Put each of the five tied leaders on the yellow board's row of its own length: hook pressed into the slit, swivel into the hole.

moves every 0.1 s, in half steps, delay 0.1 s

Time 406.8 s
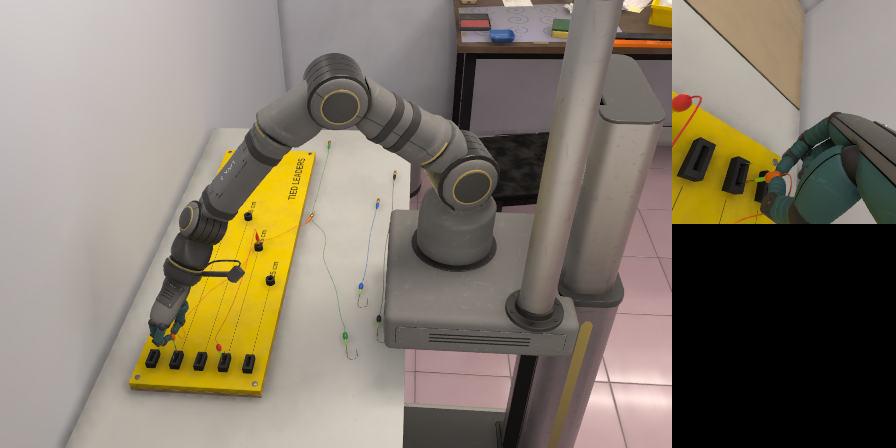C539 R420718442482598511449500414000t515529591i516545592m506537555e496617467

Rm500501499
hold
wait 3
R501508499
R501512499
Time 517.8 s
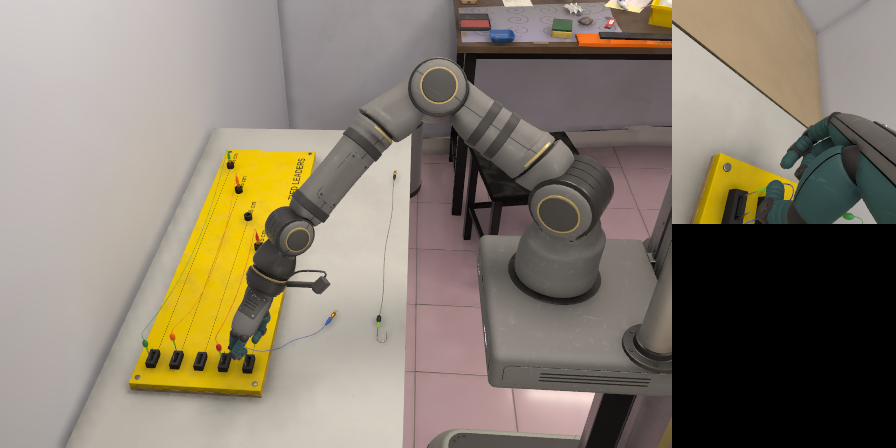C539 R455715432483598512446501416008t515525590i515554591m505537562e533628483

R482512505
R489506500
R494502500
hold
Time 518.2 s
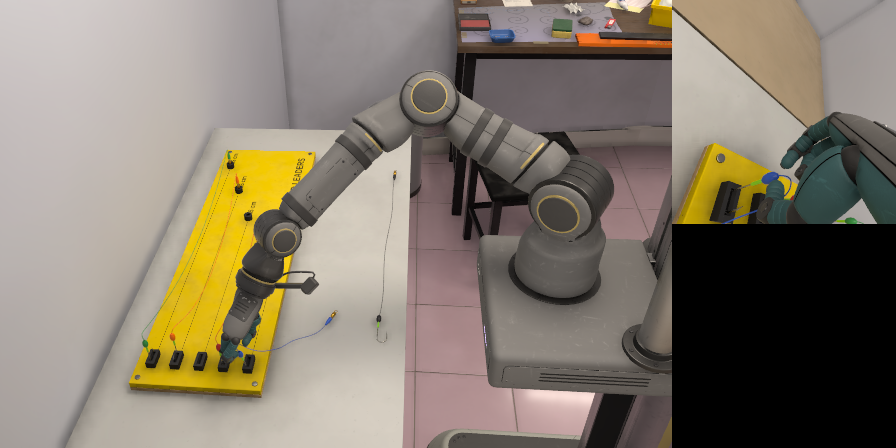C539 R451717433482598511449500414008t515525590i515554591m505537562e531634485

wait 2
R501504501
R501510501
R501516501
R500516503
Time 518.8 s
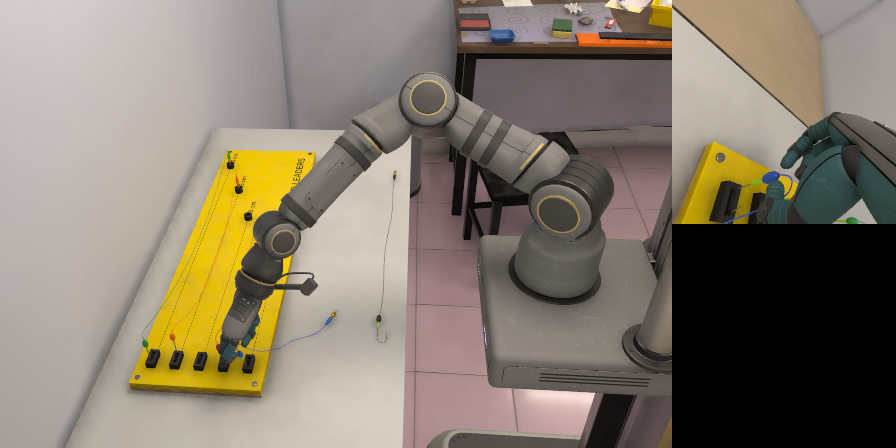C539 R451718433482598511449500414008t515525590i515554591m505537562e531634485

R501510504
R504506507
R506502511
R506500511m500500501
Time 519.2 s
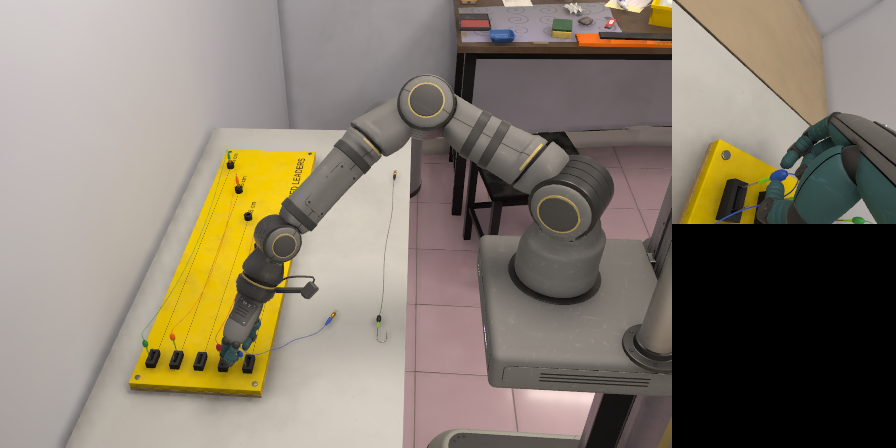C539 R451720433482598511449500414008t515525590i515554591m505537562e531635485

R506498511
R506498511
R506498511
R504500510m500500502
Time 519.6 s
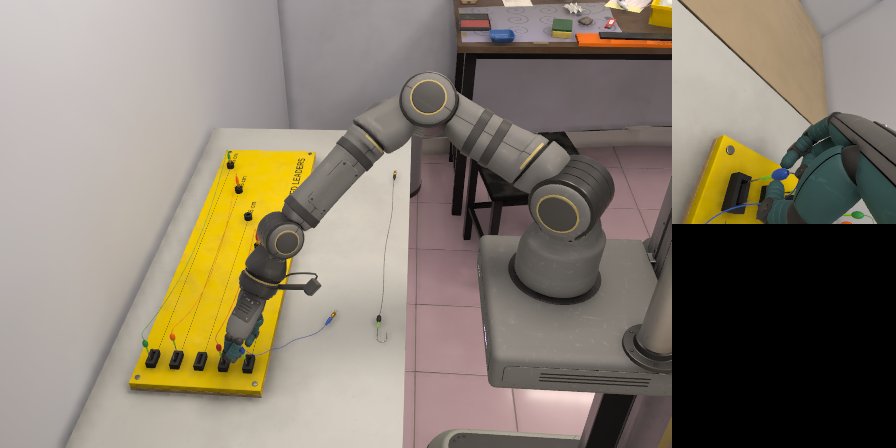C539 R452719435482598511449500414008t515525590i515554591m505537562e532634486

R503500506
hold
R499498499
R497496494
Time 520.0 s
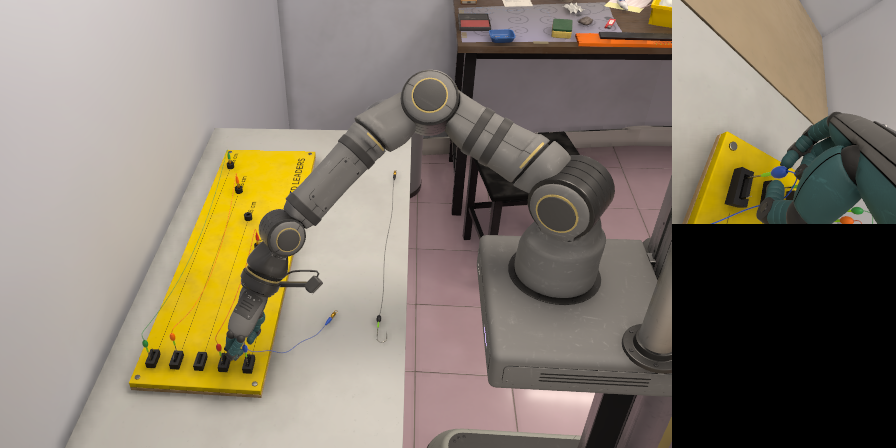C539 R453719436482598511449500414008t515525590i515554591m505537563e532634487

R497490492
R497488492
R498488493
Rm500500499
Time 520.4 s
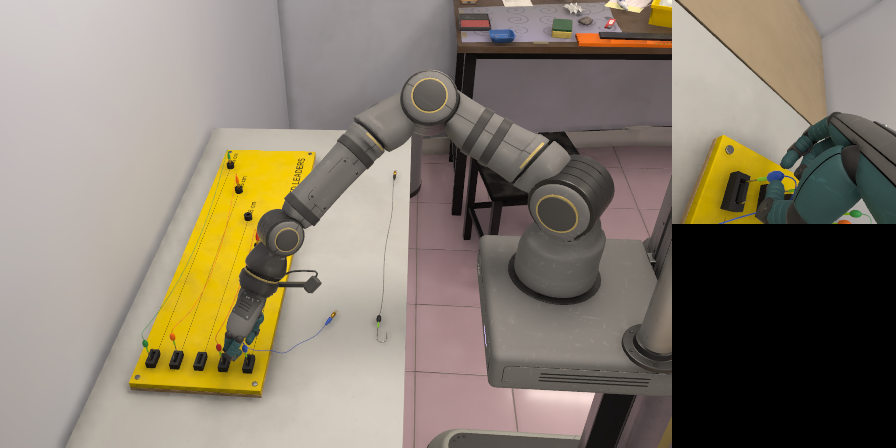C539 R453718435483598511449500414008t515525590i515554591m505536563e532634486

hold
hold
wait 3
R500502503
R501502504t500502500i500497500
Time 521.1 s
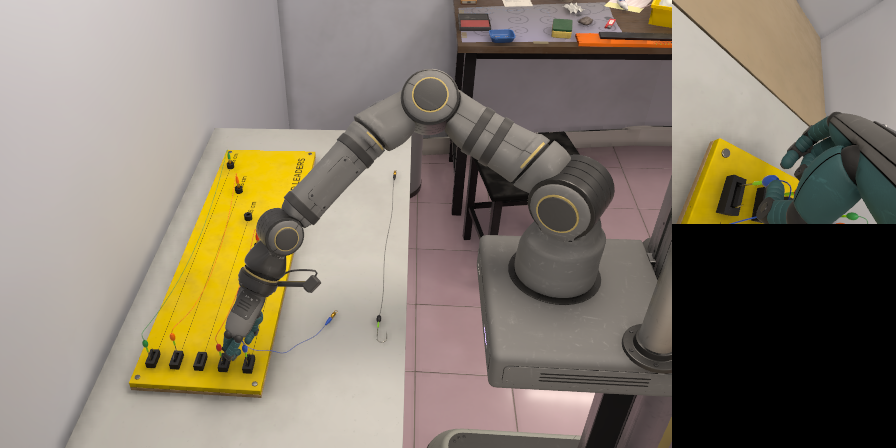C539 R452717434482598511449500414008t515525590i515554591m505536562e532633486

R501502504t500504500i501495500
Rt500504500
Ri501495500
Rt500502500i500495500
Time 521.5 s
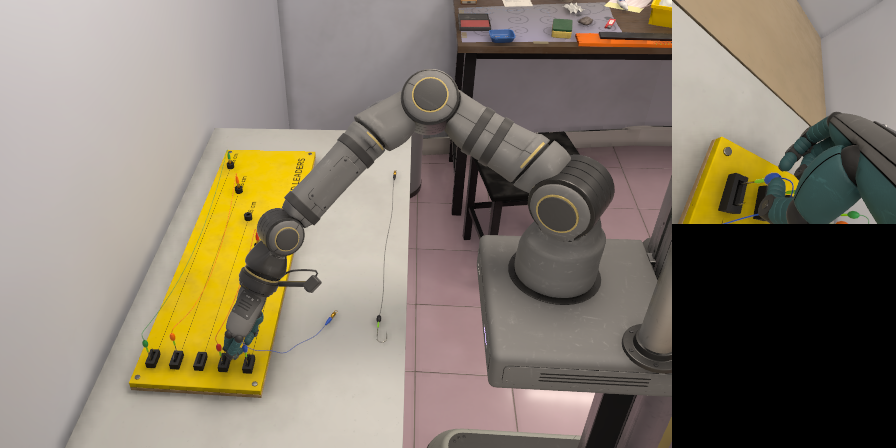C539 R453718435482598511449500414003t515528590i516550592m505536562e532633486

Rt500502500i500495500
Rt500497500i501495500
R500500500t500503498i501497498m500500499
Rt501510494i502492493m500500498
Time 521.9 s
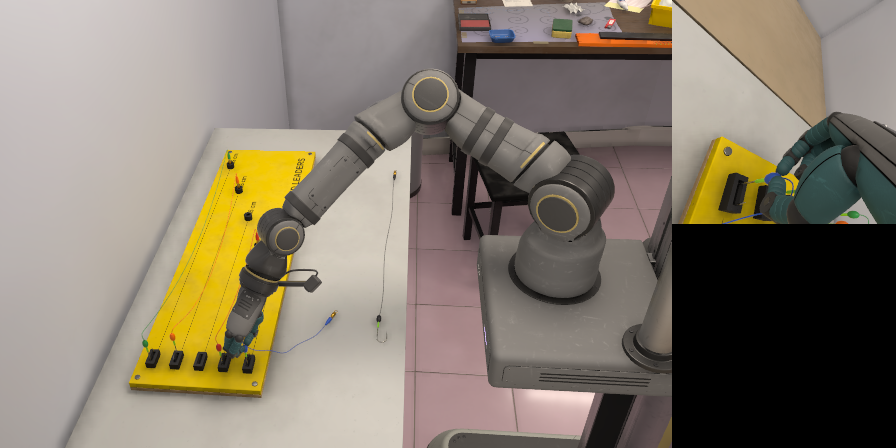C539 R453718435482598511449500414000t515529591i516545592m505536562e532633486

Rt502516491i503487489m500500497
hold
R500500500t502517491i503485489m500500497
R500502500
Rm500500497
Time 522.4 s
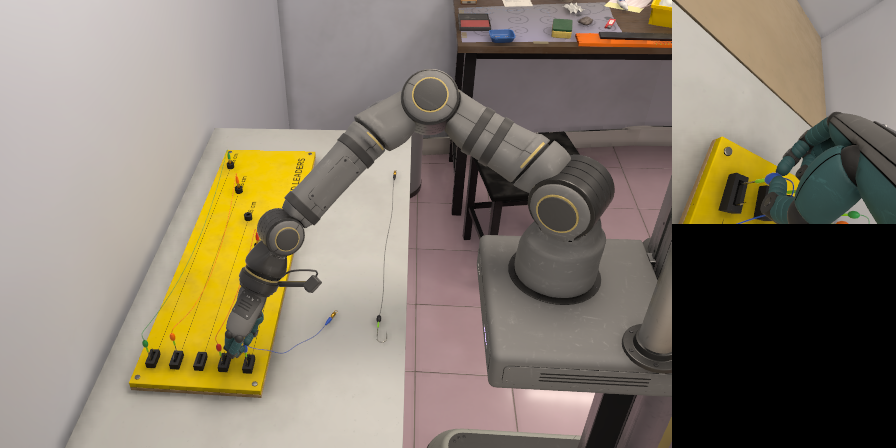C539 R453718435482598511449500414000t514529590i516545592m505536559e532633486

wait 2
R500506500m500500498
R500510500
R500514500
R500518500m500501498
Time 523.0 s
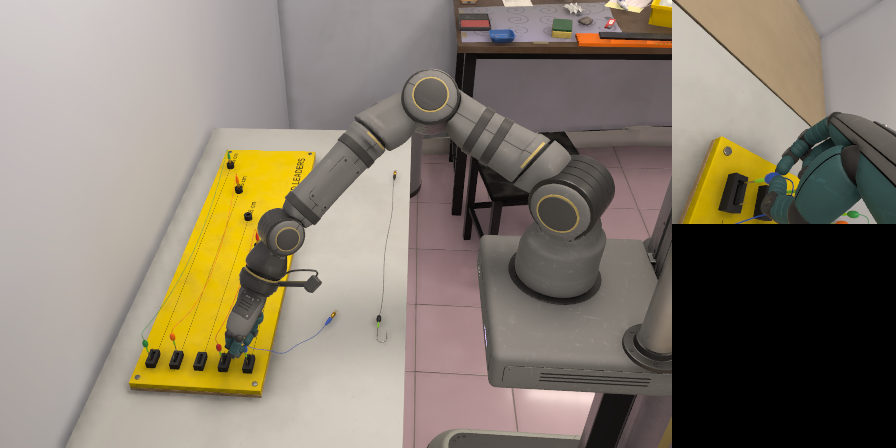C539 R453718435482598510449500414000t515530590i516545592m505536555e532633486

R500520500
R500522500
hold
hold
R500512500t502513494i502488493
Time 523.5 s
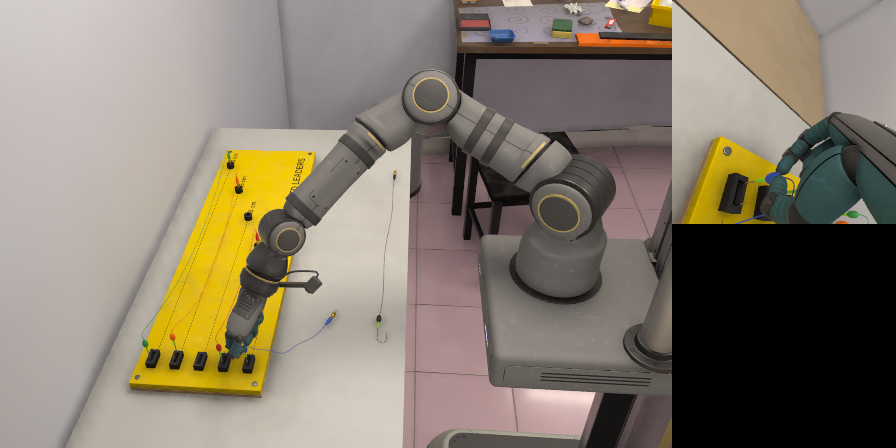C539 R453718435481598510449499414000t515529589i516546591m505537553e532634486

R500502500t501505498i501495498
R500500500t500499500i500501500
R500498500
R500490500t500498500i500503500
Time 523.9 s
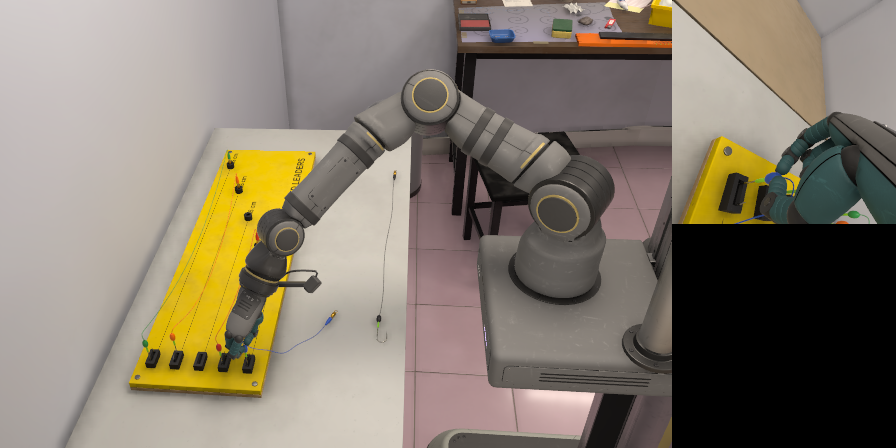C539 R453718435482598511449500414000t515529589i516545591m505537553e532634486

R501478501501500501500t500497500i500503500
R507462510506504508500t500496500i499507500m500500502
R515450520512510514500t500498501m500500505
R523450525517514522500
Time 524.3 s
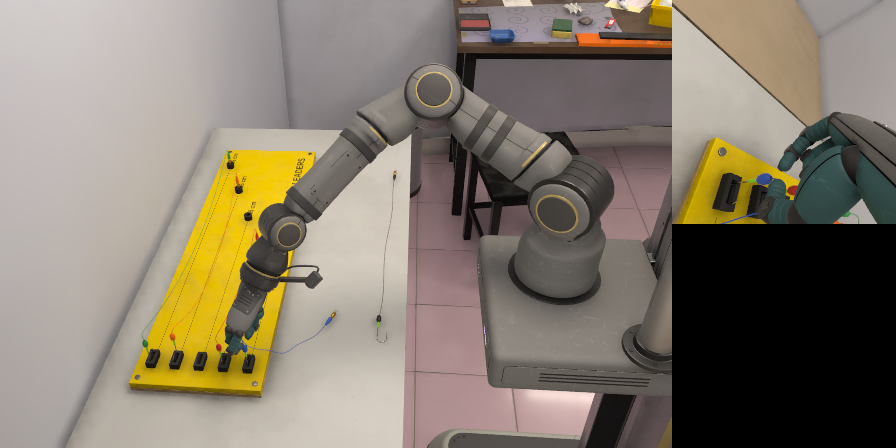C539 R453714435480597513448500415006t515525589i516551591m505537554e533631486

R533458526522518526500m500500505
R539466526525520529500m500500504
R537466525525520529500i499500500m500499504
R532460522523520531500
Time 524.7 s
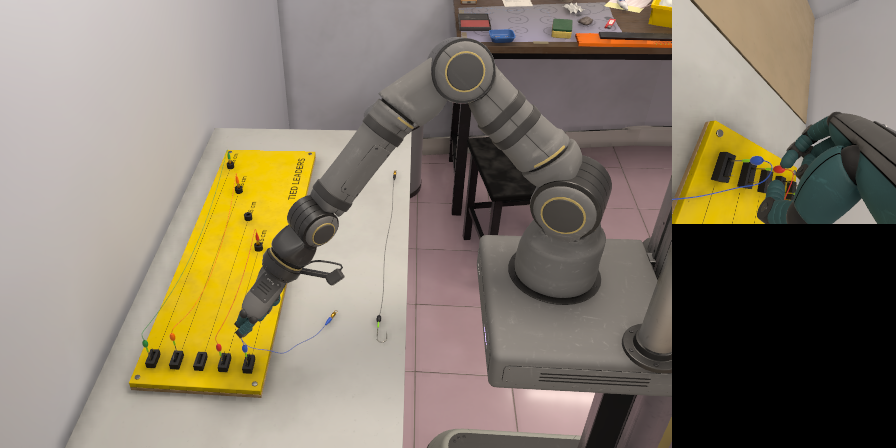C539 R458708440468591527440503420008t515525590i515554591m505537560e541613472

R527458521522520529500e558456367
R526462519522520529500e552472397
R527470521523520528500
R524476518520518525500
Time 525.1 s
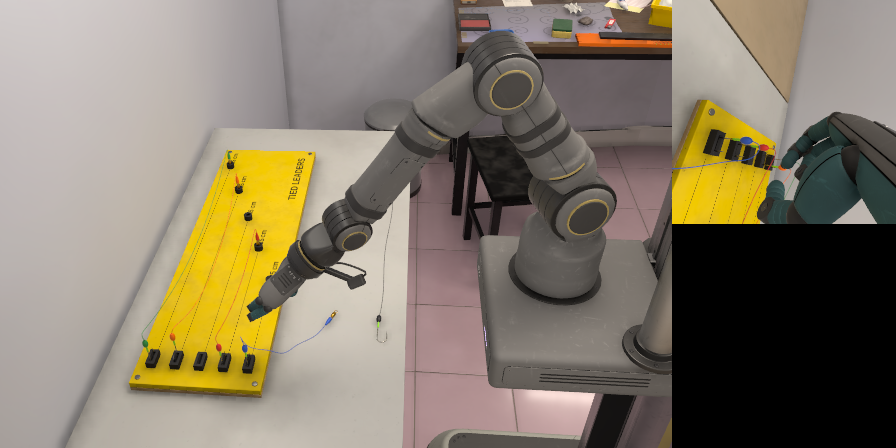C539 R463701443457580542431501428007t515525590i515554591m505536562e550603449

R517486514514512517500
R509494508509506508500
hold
hold
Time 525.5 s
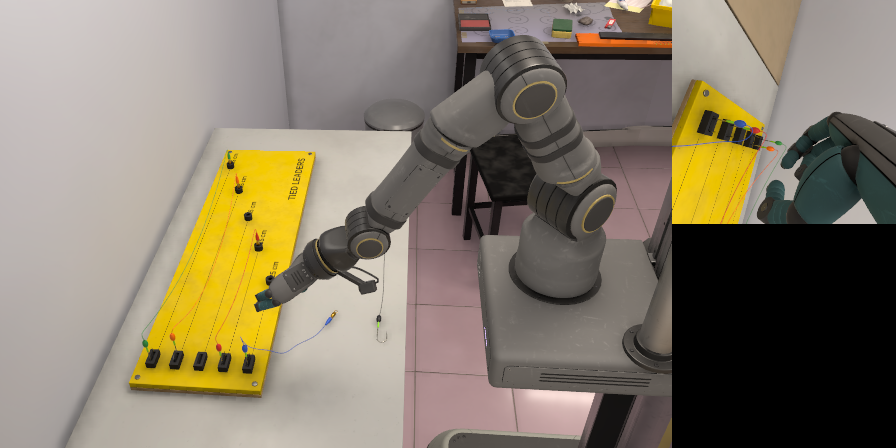C539 R466699445453572550426499432007t515525590i515554591m505536562e555602441

hold
hold
hold
B498500500
B488500500
